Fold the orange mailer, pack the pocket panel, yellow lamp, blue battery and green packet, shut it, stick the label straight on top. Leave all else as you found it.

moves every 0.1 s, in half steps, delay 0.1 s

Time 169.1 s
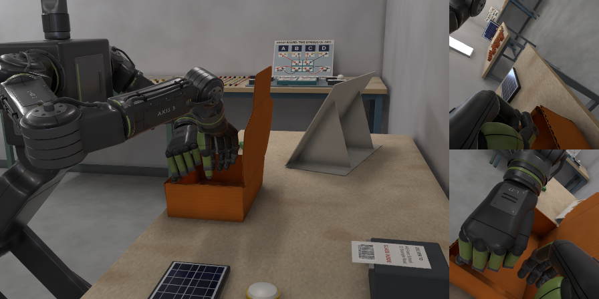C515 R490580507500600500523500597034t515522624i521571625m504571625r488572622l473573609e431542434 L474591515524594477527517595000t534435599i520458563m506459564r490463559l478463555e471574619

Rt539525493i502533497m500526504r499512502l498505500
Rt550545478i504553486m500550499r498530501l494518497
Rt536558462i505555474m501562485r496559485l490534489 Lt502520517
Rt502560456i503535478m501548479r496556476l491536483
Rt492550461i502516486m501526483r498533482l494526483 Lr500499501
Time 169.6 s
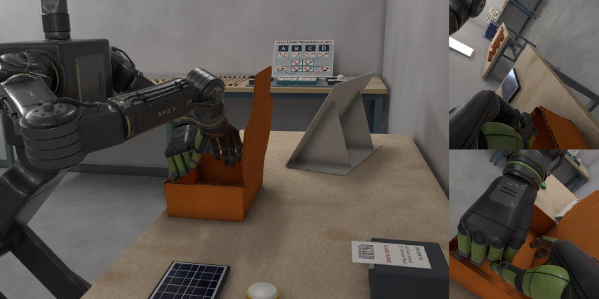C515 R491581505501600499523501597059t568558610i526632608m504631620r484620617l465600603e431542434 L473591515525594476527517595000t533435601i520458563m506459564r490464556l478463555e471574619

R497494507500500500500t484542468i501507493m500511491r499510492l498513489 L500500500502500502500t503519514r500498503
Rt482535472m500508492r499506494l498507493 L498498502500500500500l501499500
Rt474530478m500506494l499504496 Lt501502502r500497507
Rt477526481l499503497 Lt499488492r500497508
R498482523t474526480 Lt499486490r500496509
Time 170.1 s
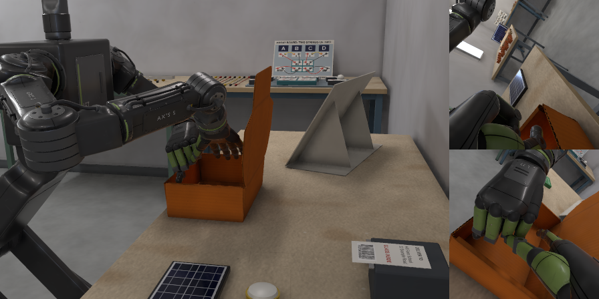C515 R491583502503600497519502598049t569584591i527643597m504653603r482644598l460621587e430542433 L474589517527592471526522594000t536450614i520458563m506459564r491465552l478462554e469575624

R498490523505512505500t468526481l500501499 Lt499489492
R494514527509516507500t465526483 Lt499493494r499496510
R492534528509518509500t464526481 Lr499496510
R494536525t463526479 Lr498495511
R496528525t460525478
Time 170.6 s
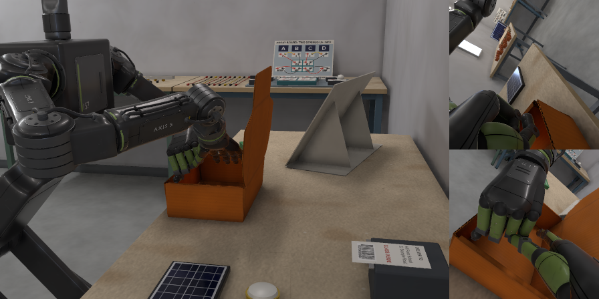C515 R490588503500600503522497598045t565588588i527643597m504653602r482645598l460622585e428545433 L474592518526592472524521595000t535436603i520458563m506459564r491464553l478462554e468576625

R498528527t459524478 Lr499494512
R499526529 Lr499494513
Rt463521480
R498494502498500500500 L498498502500500500500r499493514
Rt460519482
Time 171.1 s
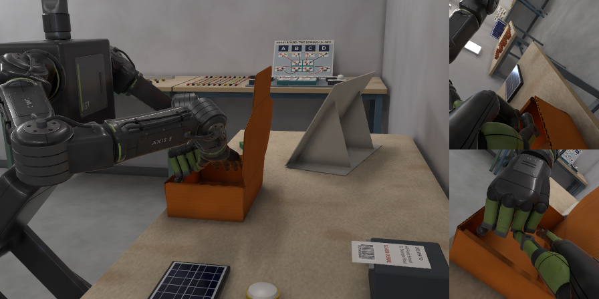C515 R490592502499600508519492598038t562595584i527643597m504653602r482645598l460622585e426548433 L475592519526592472523523595000t535435602i520458563m506459564r490464554l478462554e468576626

Lr499493511
Rt501500499 Lr500501499
Rt508498501 Lr501504495
R497486494498504498500t515496502 L499486508r501504494
R493456479498504498500i501500500 L500452522
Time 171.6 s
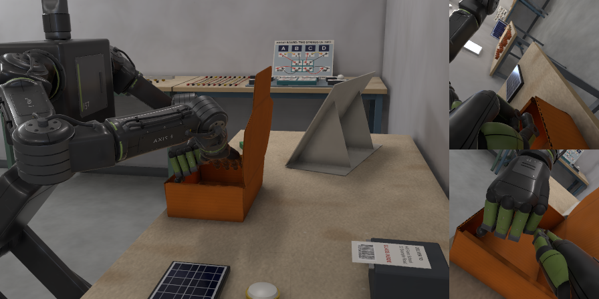C515 R490591502499600506521494598025t542609572i526643597m504653602r482645598l460622585e427547433 L475592519526593473523521595000t535435602i520458563m506459564r490460563l478462554e468576626

R484426466498506498500t509497502 L503424542502500500500
R471414468495508497500t510496502 L513428565506502499500r500501499
R466424479495510497500t505497501 L517446582510504498500r500501499
R478458491t502499500 L521456592512504498500r500501499
L521466582512504498500r500500498
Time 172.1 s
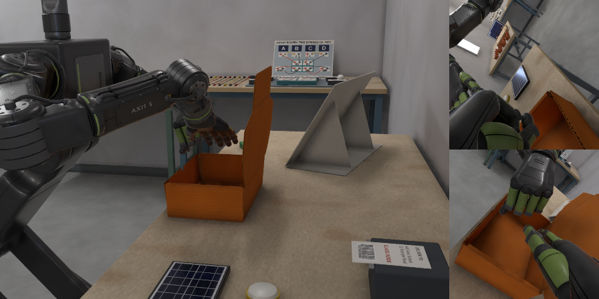C515 R485573495502600503527496596030t556604574i527643597m504653602r482645598l460622585e420540428 L478577535527594477525516595000t535435602i520458563m506459564r490462560l478462554e472566635

R500498502500500500500 L514482546
Lr500500499
L498498502
hold
hold
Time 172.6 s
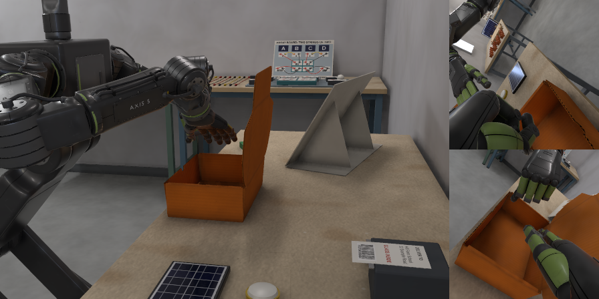C515 R485573495502600503527496596029t555604574i527643597m504653602r482645598l460622585e419539428 L480573543527594481527512596000t535435602i520458563m506459564r490462559l478462554e471561643

hold
L498498502
R498496502 L498498502
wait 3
Ri500498503
Rt503495505i499476517m500486512r500496504 L498498502
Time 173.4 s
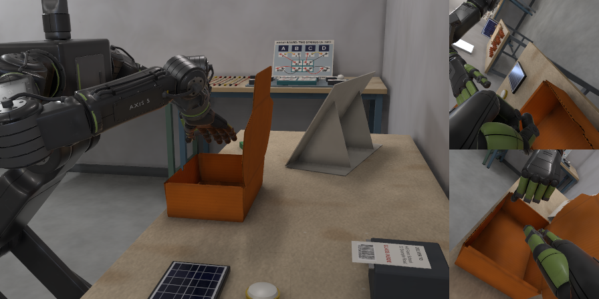C515 R484572495502600503527496596029t555604574i527643597m504653602r482645598l460622585e419539428 L480573543527594481527512596000t535435602i520458563m506459564r490462559l478462554e471560643

Rt503486514i496425517m500434525r502462522l501488511
Rt495475521i494404479m501395494r506411511l508445518
Rt480469521i495431448m501409449r508401465l516418490
R498498502t478477513i498474455m502457442r505438439l515434460
Rt486486507m500493466r502483452l512473454
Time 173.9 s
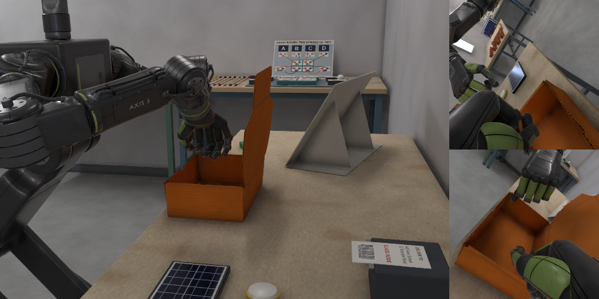C515 R484572495502600503527496596000t544576598i521542575m506541584r489541591l470548592e419539428 L480573543527594481527512596000t535435602i520458563m506459564r490462559l478462554e471560643

Rt494495502i500500494
Rt499497501i500501496m500500496r500501495
R502500514m500500498l501500497 L500500514
R515504552498498500500t499498500l500500498 L508506549
R529506589496496501500t500499500e575508538 L517512582
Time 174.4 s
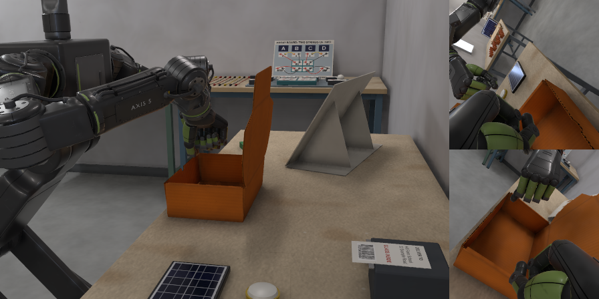C515 R485573497502600503527496596000t535566602i521542564m505540564r490538558l478537555e420539428 L481574545527594481527512596000t535435602i520458563m506459564r490462559l478462554e471560644

R533506606496496501500t499500500e587506551 L522514598498498500500
R533506604498496500500e584504557 L522514598
R532508600498496500500 L519514594
R530508598498496500500 L518522584
R528510599 L512546563
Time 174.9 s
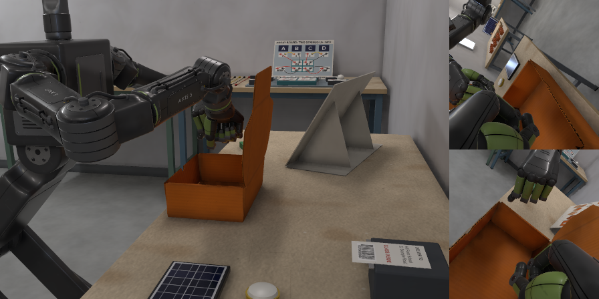C515 R494575525500600500523500597000t535565602i521542564m505540564r490538558l478537554e442541442 L487578571527594480526513596000t535435602i520458563m506459564r490462559l478462554e455556666

R526512599 L506558539500500500500
R522514600 L503536516
R520514600
R522514600e546498584 L498498498
R521520592
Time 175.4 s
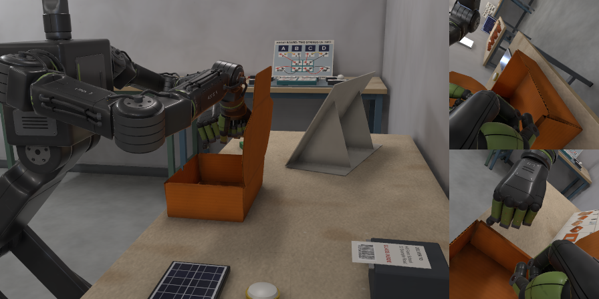C515 R501580553499600500522500597000t535565602i521542564m505540564r490538558l478537554e458543463 L488587578527594480526513596000t535435602i520458563m506459564r490462559l478462554e446554673

R516544572
R508560547500500500500 L498500498
R503548520 L497510496
R500530502 L497518496
R498522498 L498520498
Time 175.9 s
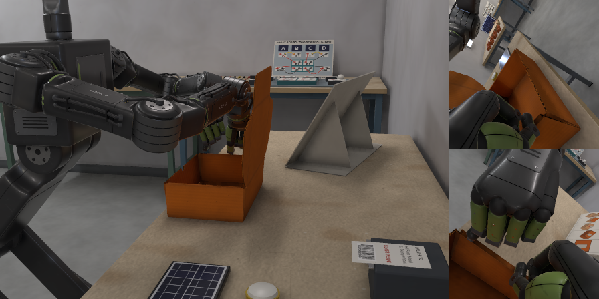C515 R505591567499600499522501597000t535565602i521542564m505540564r490538558l478537554e464548478 L488589578527594480526513596000t535435602i520458563m506459564r490462559l478462554e446555673

R498518498 L498518498
R497516496t500498502 L498514498
hold
Rt500497504
hold
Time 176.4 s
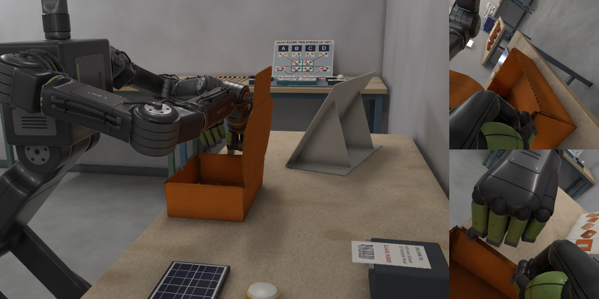C515 R505593568500600501522499597000t535567598i521542564m505540564r490538558l478537554e463549478 L488591578527594479526514596000t534433599i520458563m506459564r490462559l478462554e445556673

R497514496t499496505 L497512496t501502504
R497522496t499496506 L497520496
R497528496 L495526497t501503505
Rt499495507 L495526497t501503506
Lt501504507
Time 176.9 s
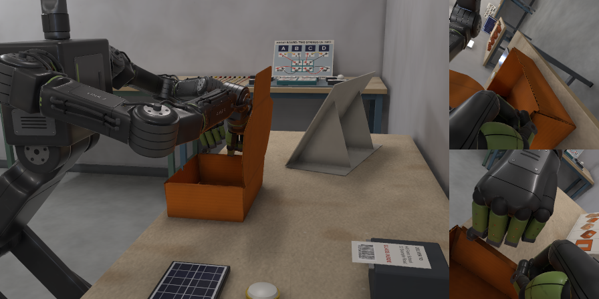C515 R505593568500600502522498597000t534568598i521542564m505540564r490538558l478537554e463550478 L488591578527594478526514595000t534432597i520458563m506459564r490462559l478462554e445556673

Lt502504508
Rt499494509 Lt502505509
Rt499493509
Rt499493510 Lt502506510
Rt499492510 Lt502507511
R499528496t498492511 L497526494t502508511
Rt498491511 L497528494t502509512
Rt498491512 Lt502510513
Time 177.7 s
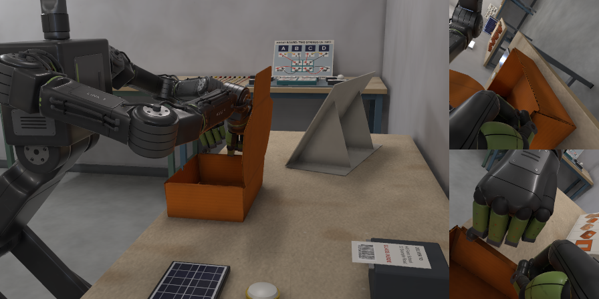C515 R505593568500600502522498597000t534567598i521542564m505540564r490538558l478537554e463550478 L489591579526594478526515595000t534432598i520457563m506459564r490462559l478462554e445556673

R499530496t498490512
Rt498490513 L497530496t502511514
Rt498489513 Lt503512514
hold
Rt498488513 Lt503513514
R499518494t498488514 L497518496t503514514
R497480492t498487514 L497482496506498497500t503514515
R493444481494504499500t498487514e505460481 L500450500504494497500t503514513
